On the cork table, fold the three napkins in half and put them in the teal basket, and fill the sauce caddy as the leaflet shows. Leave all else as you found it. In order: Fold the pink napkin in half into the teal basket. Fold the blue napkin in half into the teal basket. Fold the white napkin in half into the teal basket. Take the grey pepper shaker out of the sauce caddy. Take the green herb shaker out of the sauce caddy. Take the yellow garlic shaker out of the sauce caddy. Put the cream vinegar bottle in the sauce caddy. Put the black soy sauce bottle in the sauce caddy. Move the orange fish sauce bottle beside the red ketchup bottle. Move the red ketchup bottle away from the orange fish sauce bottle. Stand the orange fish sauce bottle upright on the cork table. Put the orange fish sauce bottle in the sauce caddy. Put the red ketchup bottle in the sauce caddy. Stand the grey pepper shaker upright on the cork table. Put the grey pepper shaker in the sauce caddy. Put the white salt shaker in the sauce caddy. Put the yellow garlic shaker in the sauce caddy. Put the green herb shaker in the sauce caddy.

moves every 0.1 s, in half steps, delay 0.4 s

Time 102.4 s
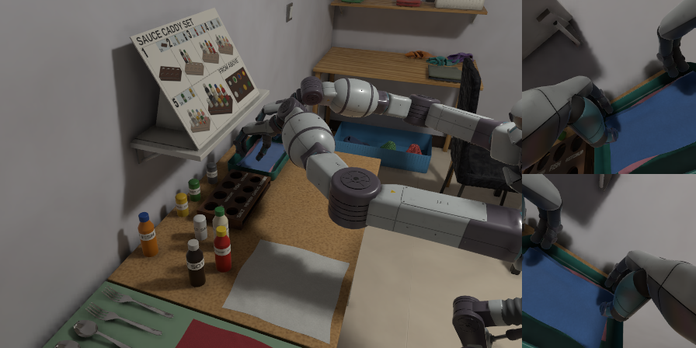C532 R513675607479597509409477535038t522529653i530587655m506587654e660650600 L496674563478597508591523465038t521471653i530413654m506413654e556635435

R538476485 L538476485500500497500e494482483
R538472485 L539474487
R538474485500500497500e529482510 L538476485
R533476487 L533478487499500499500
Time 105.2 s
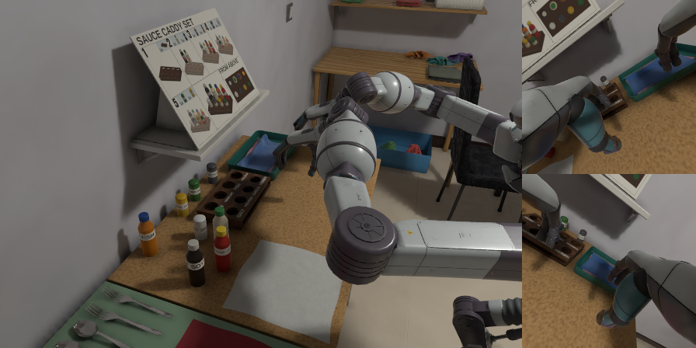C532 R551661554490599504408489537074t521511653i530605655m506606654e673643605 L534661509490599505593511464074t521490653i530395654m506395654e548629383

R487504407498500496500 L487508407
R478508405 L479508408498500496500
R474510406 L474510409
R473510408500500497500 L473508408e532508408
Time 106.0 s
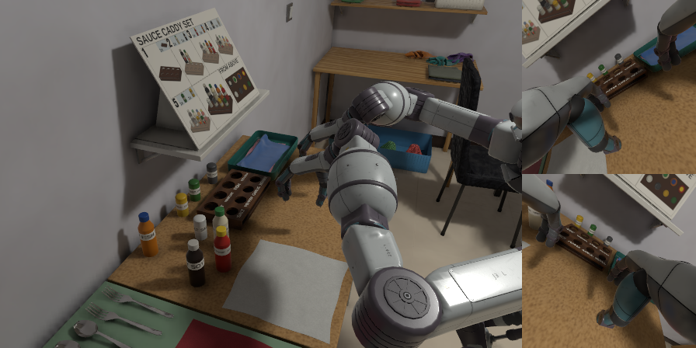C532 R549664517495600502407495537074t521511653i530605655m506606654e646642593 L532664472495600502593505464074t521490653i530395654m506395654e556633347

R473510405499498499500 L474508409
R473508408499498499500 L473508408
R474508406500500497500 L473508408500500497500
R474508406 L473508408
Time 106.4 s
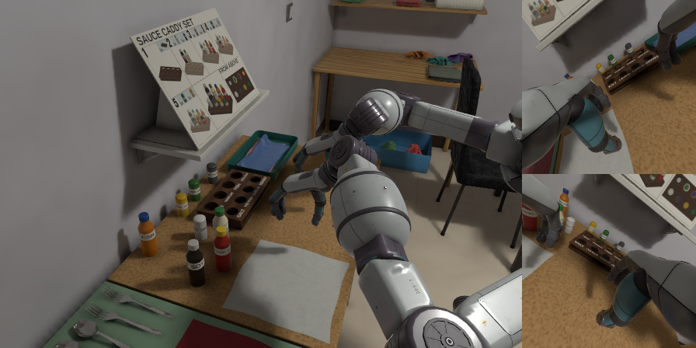C532 R544665498497600501407496537074t521511653i530605655m506606654e629642582 L526666453497600501593503464074t521490653i530395654m506395654e565634329

R473508405499500499500e443464435 L473508408e556500432
R473508408e447458436 L473510408499500499500e558496439
R474506409 L474508409
R474508406499500499500 L473508408
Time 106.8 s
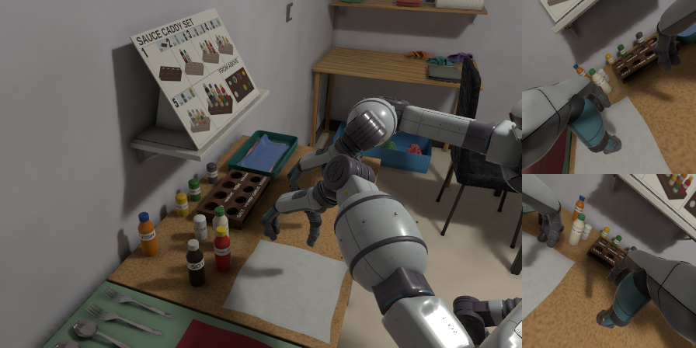C532 R538667479498600501407498537074t521511653i530605655m506606654e615641568 L521667434498600501593502463074t521490653i530395654m506395654e576636313

R474512409e455466427 L474512409500498497500
R478526420499498499500e466468439 L476526422
R481542437 L481540437
R487558458 L487554458
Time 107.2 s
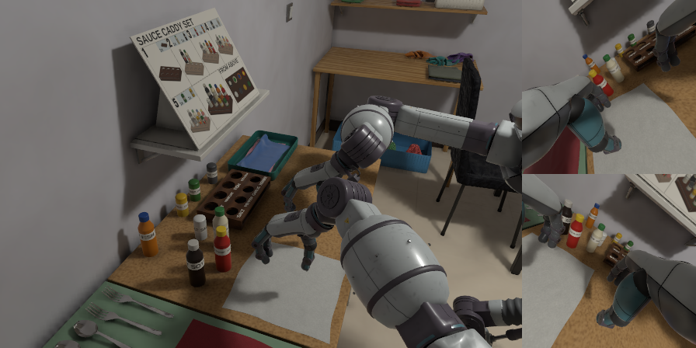C532 R532669457500600500407500537074t521511653i530605655m506606654e604635553 L515669413499600501593501463074t521490653i530395654m506395654e588636301

R489562476 L492560476
R494552486 L494548489
R497534492 L498532493
R500514497 L500514494
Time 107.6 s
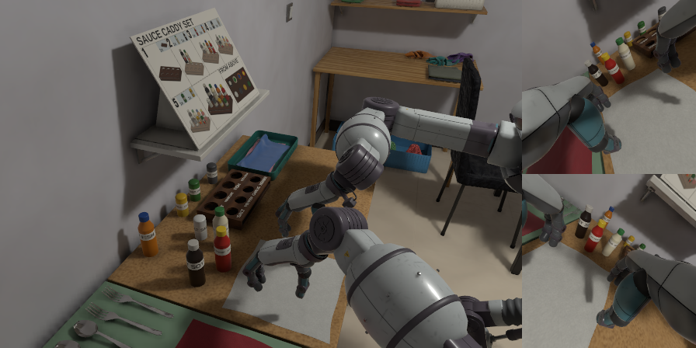C532 R529677446501600500407500537074t521511653i530605655m506606654e598633542 L512676402500600501593500464074t521490653i530395654m506395654e597638294

hold
hold
hold
R500502500 L499500501
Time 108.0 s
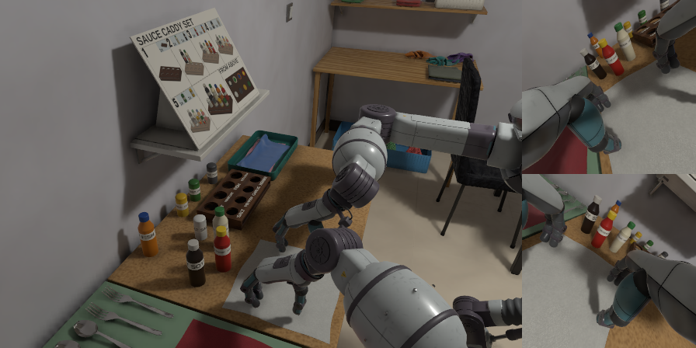C532 R528684444500600500407500536074t521511653i530605655m506606654e597637540 L511684400500600501593500464074t521490653i530395654m506395654e599639293

R500508500 L499508501
R500516500 L499516501
R499520501 L500520500
R497520500 L499520499
R500514500 L500516500
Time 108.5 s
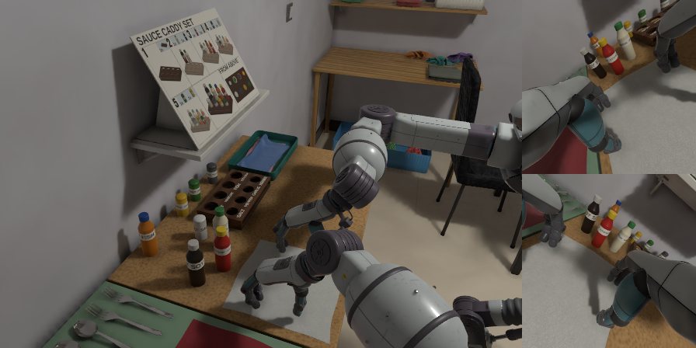C532 R528685444500600500407500536074t521511653i530605655m506606654e597638540 L511684400500600501593500464074t521490653i530395654m506395654e599639293

R500510500 L500510500
R500506500 L500508500
R500508500
hold
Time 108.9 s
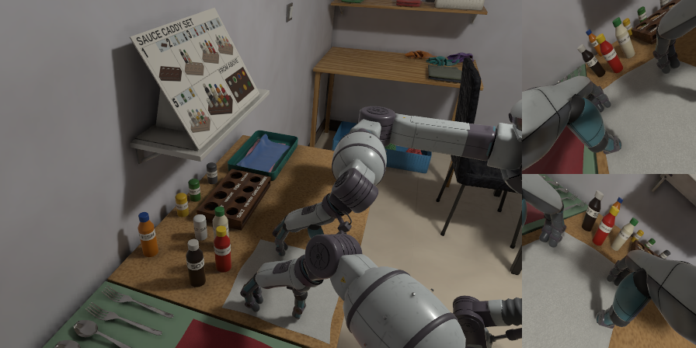C532 R528688444500600500407500536074t521511653i530605655m506606654e597640540 L510688400500600501593500464074t521490653i530395654m506395654e599640293

Rm499499500
Lt501500500
Lm500499501
hold
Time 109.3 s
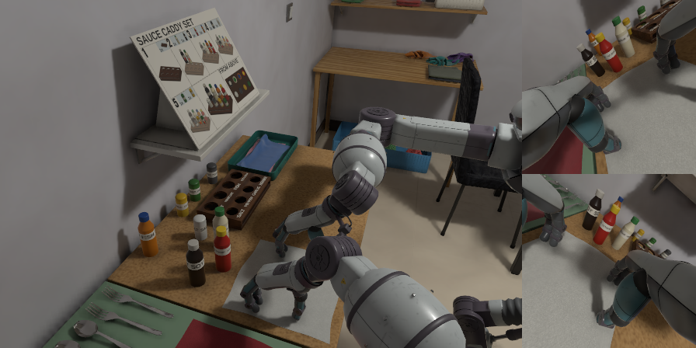C532 R528689444500600500407500536075t521510653i530605655m506606655e597640540 L510688400499600501593501464074t521490653i530395654m506395654e599640293

hold
hold
Rm500498501
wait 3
R499508501t500504500i500497500m500496500 Lt501497500i500504500m500503500
R496508502t500505500i500495500m500495500 L496508502500500500500t500495500i500506500m500505500
R492508503 L493508502
R492508503t500505500i500495500m500495500 L492508503t500499500i500505500m500505500
R492508503t500505500i500495500m500495500 L492508503i500505500m500505500
R492508503t500505500i500495500m500495500 L492508503i500505500m500505500
R490508505t500505500i500495500m500495500 L492506503t501499500i500505500m500505500
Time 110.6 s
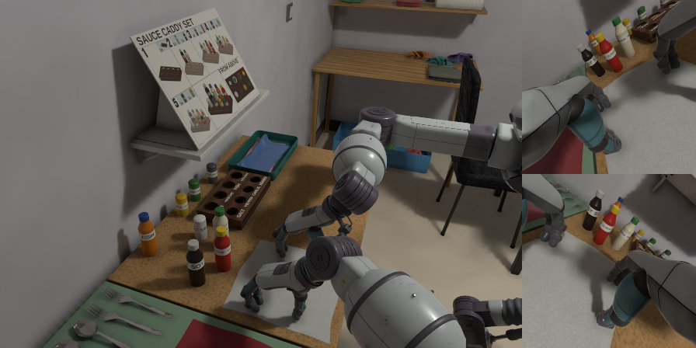C532 R528689444500600500407500536071t521511653i530601655m506604655e597640540 L510688400499600500593501464070t521489653i530400654m506397654e598640293

R490508505t500505500i500495500m500495500 L492508503i500505500m500505500
R492506503t500506500i500494500m500495500 L492508503i500505500m500505500
R492508503i500494500m500495500 L492508503t500498500i500505500m500505500
R492508503t500506500i500494500m500495500 L492508503i500505500m500504500
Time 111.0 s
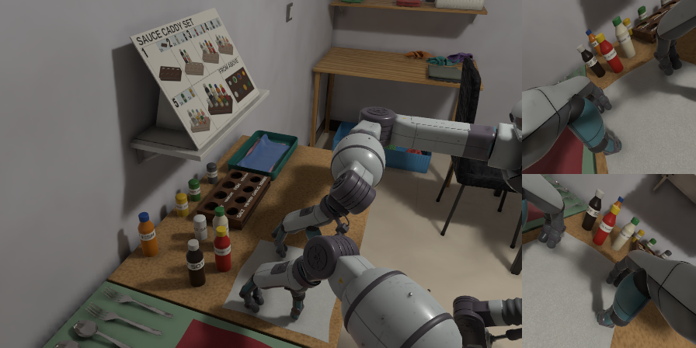C532 R526689445500600500407500536065t521512653i530596655m506600654e597640540 L509688401499600500593501464068t521491653i530404654m506401654e597640294

R492508503t500501500i500494500m500495500 L492508503i500504500m500504500
R492508503i500494500m500495500 L492508503i500504500m500504500
R490508505i500493500m500495500 L492508503i500504500m500504500
R490508505i500493500m500495500 L492508503i500504500m500504500
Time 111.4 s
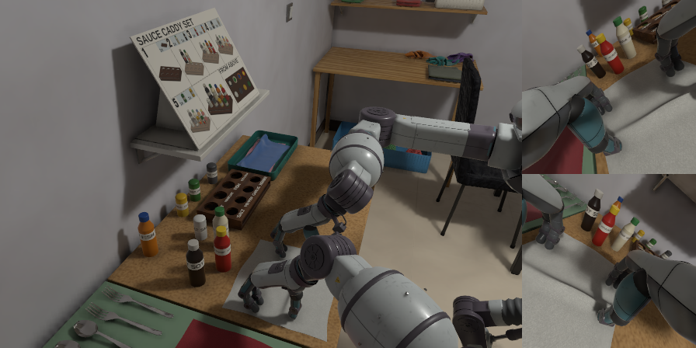C532 R525689445500600500407500536056t521515653i530590655m506593654e597640540 L507688401499600501593501464062t521492653i530411654m506408654e596640295

R492508503i500493500m500495500 L492508503i500504500m500504500
R492508503i500493499m500495500 L492508503m500504500
R492508503i500493499m500495500 L492508503i500503500m500504500
R492508503i500493499m500495500 L492506503i500503500m500504500
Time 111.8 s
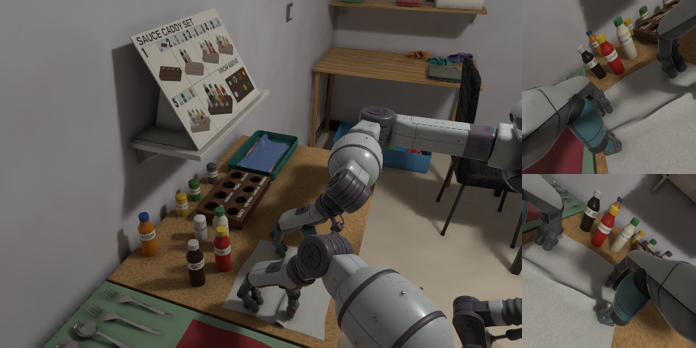C532 R523689446500600500407500536050t521514653i530583655m506587654e597640540 L506688402499600501593501464057t521492653i529416654m506413654e595641296

R493508502i500494500m500495500 L490508505i500502501m500504501
R493508502i500494500m500495500 L490508505i500502501m500504501
R493508502i500494500m500495500 L492506503i500502501m500504501
R492508503i500493500m500495500 L492508503i500503501m500504500
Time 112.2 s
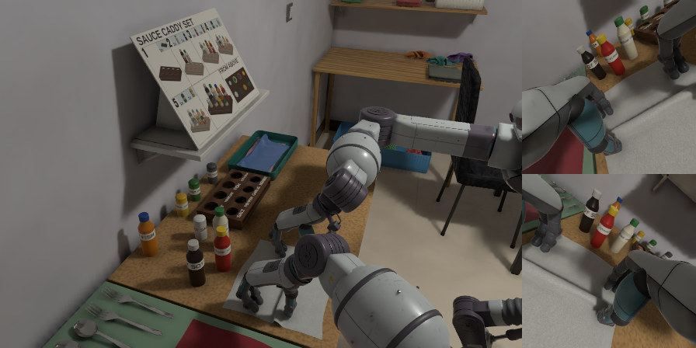C532 R522689446500600500407500536046t521513653i530578655m506581654e597640540 L505688402499600501593501464053t521493653i529420654m506417654e594641296

R492508503i500493500m500495500 L490508505i500503500m500505500
R492508503i500493499m500495500 L490508505i500503500m500504500
R493508502i500493499m500495500 L492508503i501503500m500504500
R493508502i500493499m500495500 L492506503i501502501m500504500
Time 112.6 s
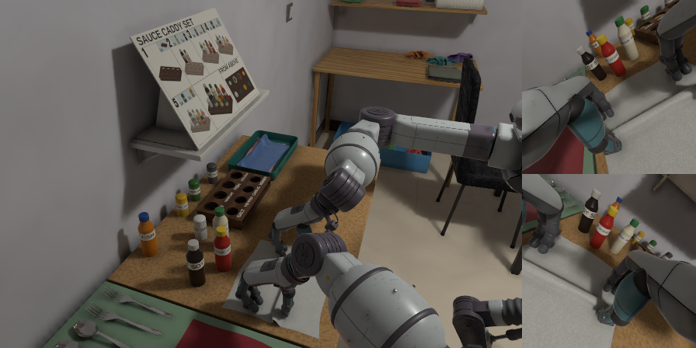C532 R520689447499600500407500536037t521515653i530571655m506574655e597639540 L503688403499600501593501464045t521491653i529427654m506424654e593641297

R493508502m500495500 L492506503i500501501m500504501
R493508502m500495500 L492508503i500502501m500504501
Rm500495500 Li500502501m500504501
Rt500508500m499500500 Li500502501m500504500
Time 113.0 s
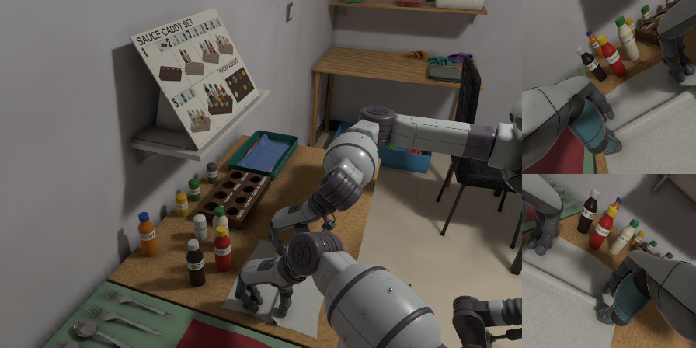C532 R519689448500600500407500537031t521515653i530564655m506569655e597639540 L502688403499600500593501464040t521492653i530433654m506430654e592641298

Rt501520498i499493497m500497498 Li500503500m500504500
Rt502530496i499487495m500494497 L500508500t500485500m500501500
Rt503537492i499483492m501490495 Lt501474498i500508497m500505498
Rt502529493m501491496 Lt502464495i499515494m501509496
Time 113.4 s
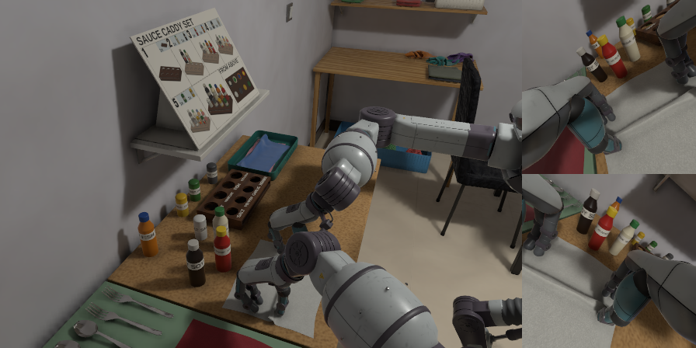C532 R518689448500600500407500536027t521515653i530560654m506565655e597639540 L501688404499600500593501464035t521491653i530437654m506435654e592642299

Rt502522494i499491495m501493498 Lt503464493i499517492m501512495
Rt502522494 Lt502474494m501509497
Rt502523494m500497500 Lt502478494
Rt502523493 Lt502477494
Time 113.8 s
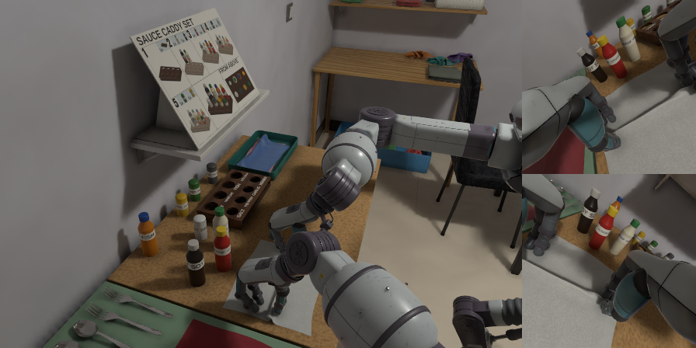C532 R519689448500600500407500536000t522535651i529552651m506557651e597640540 L501688404499600500593501464018t521479653i530443653m506438653e592642299

Li500511495
Rt502522493 Lt502477493
R496504502 L496504502t502477493
R496500502 L496500502t502477493
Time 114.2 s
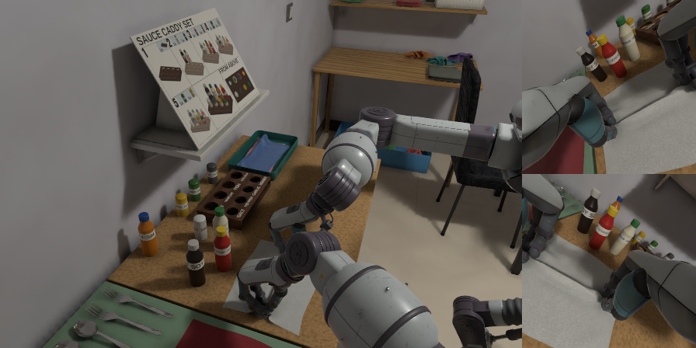C532 R519689448500600500407500536000t522538652i531554652m506554651e597640540 L501688404499600500593501464000t522465652i528446651m507448650e592642299

R497494500 L497494500
R499486501t502522493 L499486499
R500480500501500501500 L500480500
R500476500 L500476500
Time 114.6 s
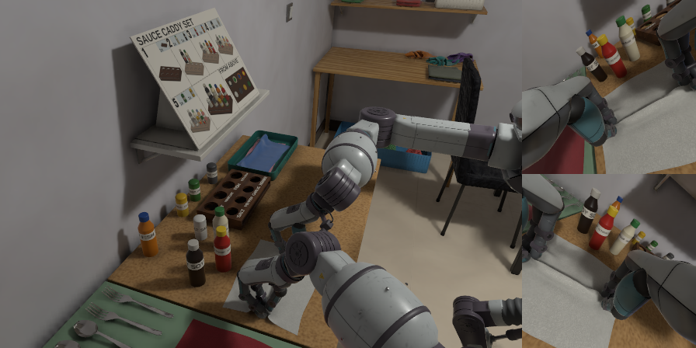C532 R518689448500600500407500536000t522539652i531554652m506554651e597639540 L501688404499600500593501464000t521462652i531445652m507447651e591642299

R500478500 L500478500
R500478500 L499478501
R500476500501500501500i497488494 L500478503
R500474500 L500476500
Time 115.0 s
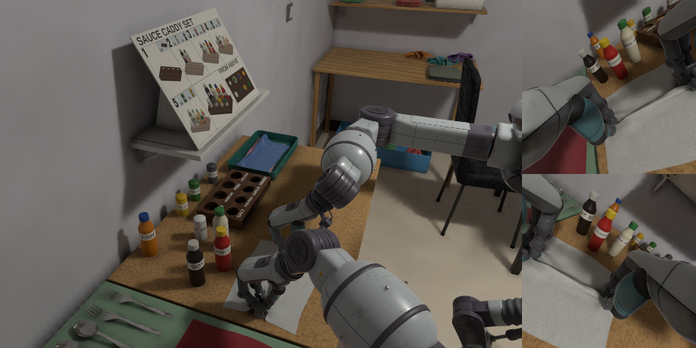C532 R518686448500600500407500536000t522539652i531555652m506554651e597637540 L501685404499600501593501464000t521461651i531445652m507446651e591641299

R500476500 L500476500
R500478500 L500476500500502503500
R500480500 L499480501
R500484500500502503500 L499482499500500500500
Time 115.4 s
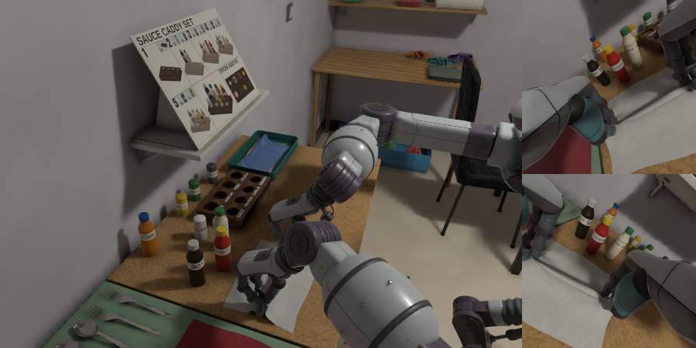C532 R518681448499600501407499536000t521540652i531555652m506554651e597634540 L501680404499600501593501464000t521460651i531445652m507446651e591640299

R500488500 L500488500
R499494501500500500500 L500494500
L500498500
R500500500
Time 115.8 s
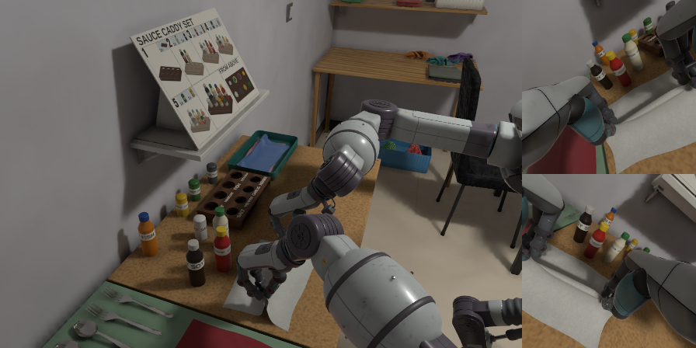C532 R518677448499600501407499536000t521540652i530555652m506554651e597632539 L501676404498600501593502463000t521460651i531445652m507446651e591640299

hold
hold
hold
hold
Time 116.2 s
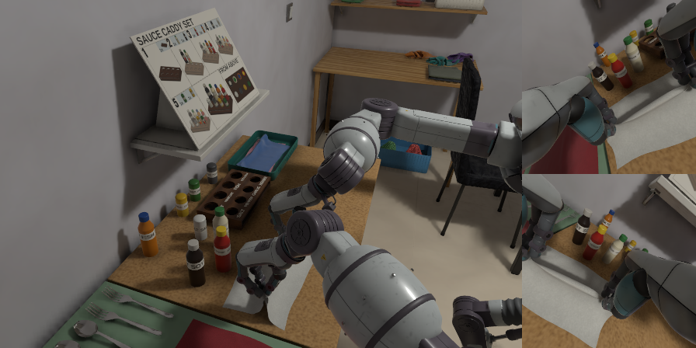C532 R518676448498600501407498537000t521540652i530555652m506554651e597631539 L500674404498600501593502463000t521460651i531445652m507446651e591639299

R500492500 L501494501
R500482500 L501484501
R500466503500500503500 L500468503500500503500
R500454503 L500454503e496486504
R502440504500500503500e503470500 L502440504500500503500e494482503
R500430506501500501500e501466499 L502432504503500503500e493484507
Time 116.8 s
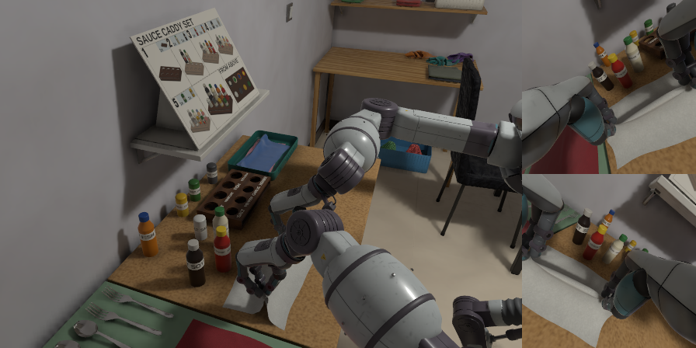C532 R518675448498600501407498537000t521540652i530555652m506554651e597630539 L501674404499600501593502463000t521460651i531445652m507446651e590639299

R502436510501500501500 L503436508e489488509
R502436513502500504500 L504438514500500503500
R508452526 L508452526500500503500
R515466540501500501500 L515466540500500503500
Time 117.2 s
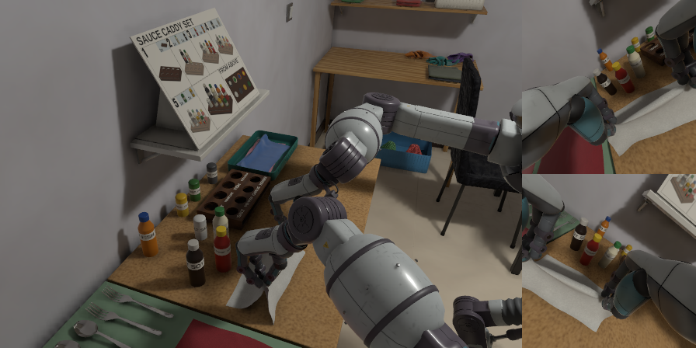C532 R518663449497600501407497537000t521540652i530555652m506554651e598625539 L501662405496600501593504463000t521460651i531445652m507446651e589636300

R518480554501500501500 L518480554
R520490561500500503500 L521490563500500503500
R522496568500500503500 L523498567e469496531
R523498570501500501500 L525500568501500501500e468492536
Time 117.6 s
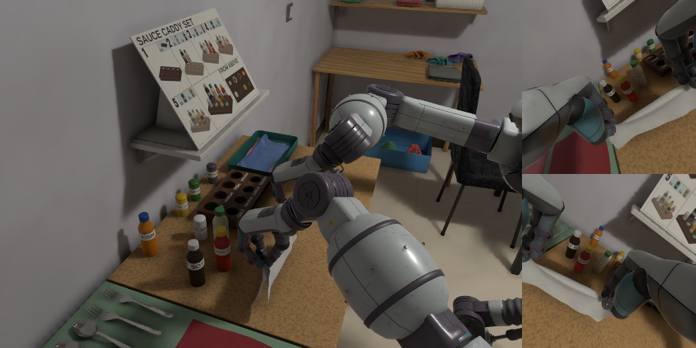C532 R519653453495600502407494537000t521540652i530555652m506554651e600619543 L502652408495600502593506464000t521460651i531445652m507446651e586634304

R525500568501500501500 L523498570501500501500e466494537
R525500568501500501500 L525498568500500503500e465494541
R525500568501500501500 L525500568500500503500
R523498570501500501500 L525500568
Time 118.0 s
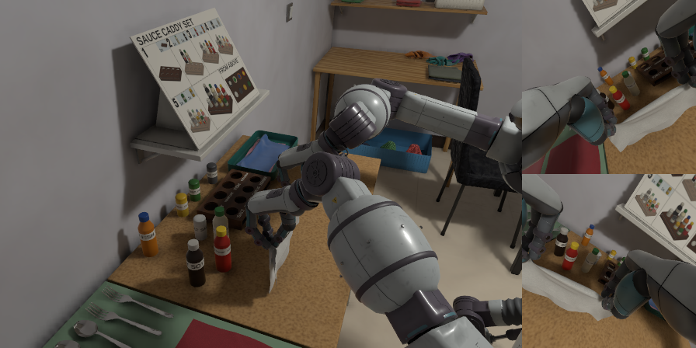C532 R524651467493600503407492536000t521540652i530555652m506554651e607619555 L507650423493600503593508464000t521460651i531445652m507446651e579633310

R525498568 L525500568501500501500
R525498568501500501500 L523498570
R523498570 L525498568500502503500e467492551
R523498570500500503500 L525498568e468492550
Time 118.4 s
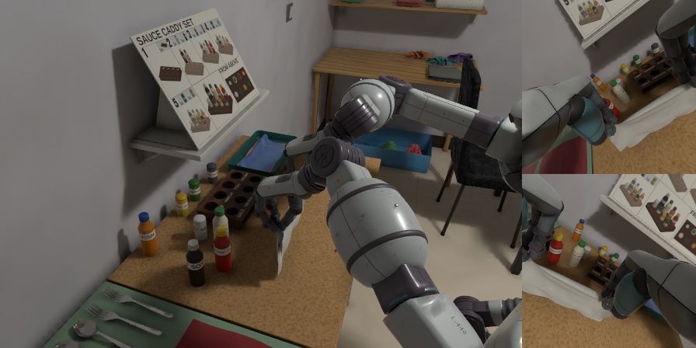C532 R529651481491600504407490536000t521540652i530555652m506554651e616620567 L512650437491600503593509464000t521460651i531445652m507446651e572633319

R523498570 L525498568502500504500e470492551
R525500568501500501500 L525500568e470494554
R525500568 L525500568e470494557
R523498567501500501500 L523498570501500501500e470494562
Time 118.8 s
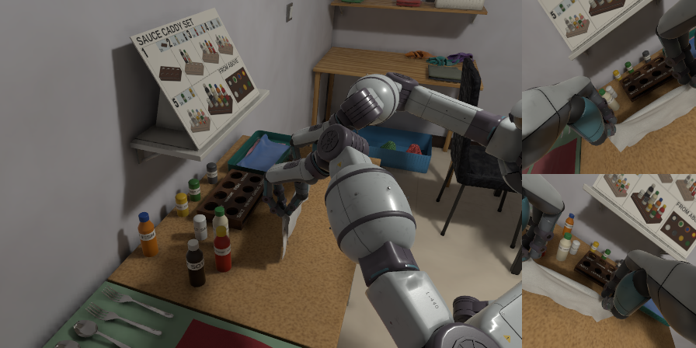C532 R534650495490599504407489536000t521540652i530555652m506554651e626622578 L517650451490599504592511463000t521460651i531445652m507446651e565632329

R522500568500500503500 L522500568500500503500e472494564
R522500571 L522498568e473496565
R522500571500502503500 L523500570500500503500e475496566
R520498570 L520500570502500504500e478494566
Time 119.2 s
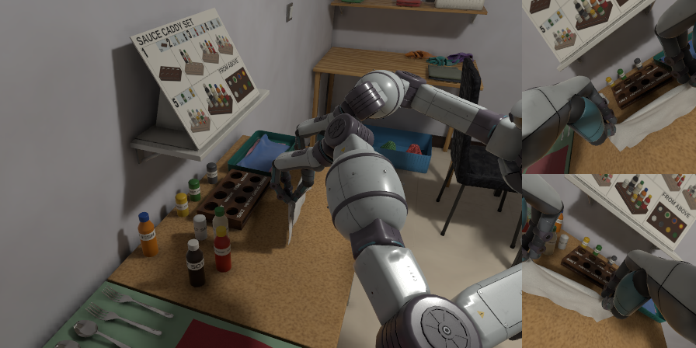C532 R538650507489599505407488536000t521540652i530555652m506554651e637624587 L521650463489599504592512464000t521460651i531445652m507446651e559631341

R519500568503500503500 L519500571e480490563
R518500570 L518500570502500504500
R516500571502500504500 L518500570
R516500571 L518502570502500504500
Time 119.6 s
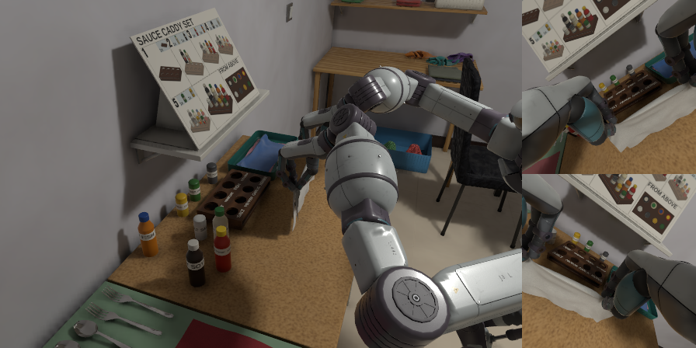C532 R543650522486599505408486536000t521540652i530555652m506554651e650626595 L525649478487599505592514464000t521460651i531445652m507446651e554629354

R516500571502500504500 L516500571e488492567
R516500571 L515500570502500504500e491488567
R516502571502500504500 L516500569
R516500571 L518500570502500504500
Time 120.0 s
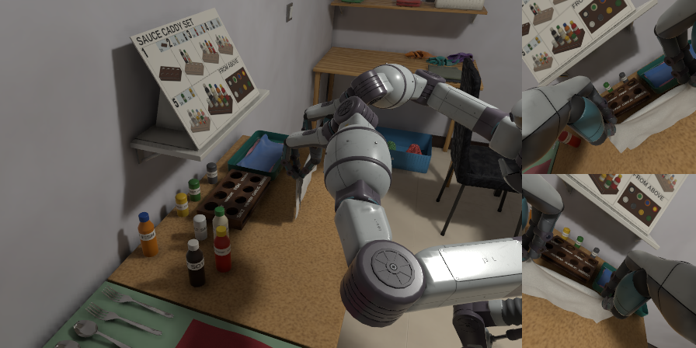C532 R546650536484599506408483536000t521540652i530555652m506554651e662628601 L529649492484599506592517464000t521460651i531445652m507446651e550628368

R518500570500500503500 L518500570
R518500570502500504500 L516500571502500504500e499490567
R518500570 L518500570502500504500
R516500571502500504500 L518500570503500506500
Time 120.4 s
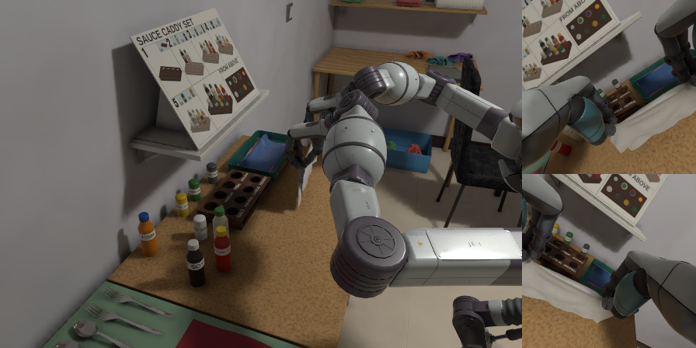C532 R550650552482598507409481536000t521540652i530555652m506554651e674630605 L533649508482598507591519464000t521460651i531445652m507446651e548627383

R516500571 L516502569
R516502571500500503500 L515500570503502503500e506494565
R514500564502500504500e546502506 L514500564502502504500e509490562
R514500553 L514500553502500504500e508492553
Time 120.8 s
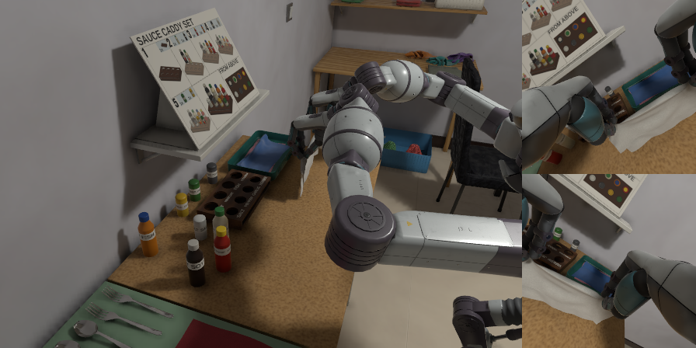C532 R553650567480598508409478535000t521540652i530555652m506554651e685632608 L536649523480598508591522465000t521460651i531445652m507446651e549625397

R510498539 L512498538
R505502524 L504500522
R502500510 L501500511
hold
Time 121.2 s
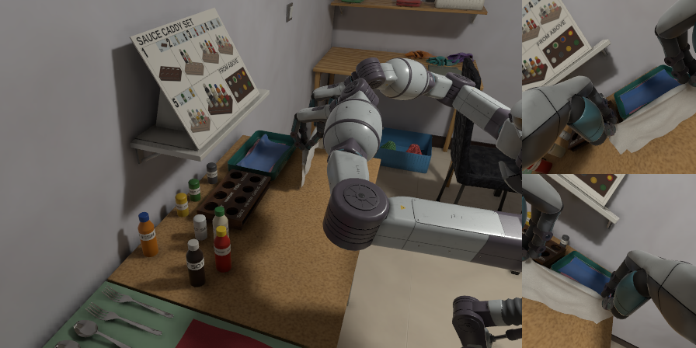C532 R555650579478597509410476535000t521540652i530555652m506554651e695633609 L538650535478597508590524464000t521460651i531445652m507446651e550624410

hold
hold
hold
hold
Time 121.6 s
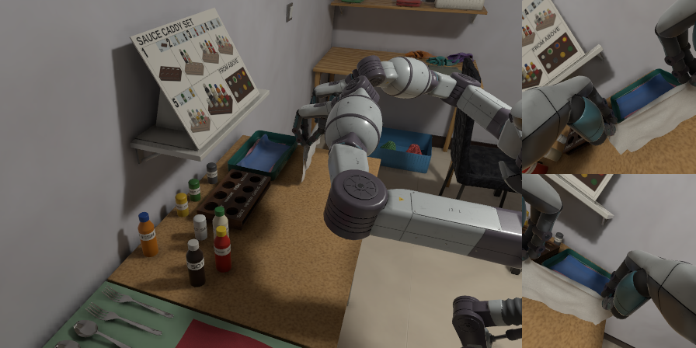C532 R557650583477597509410476535000t521540652i530555652m506554651e697633609 L539649539477597509590524465000t521460651i531445652m507446651e550624413

hold
hold
hold
hold
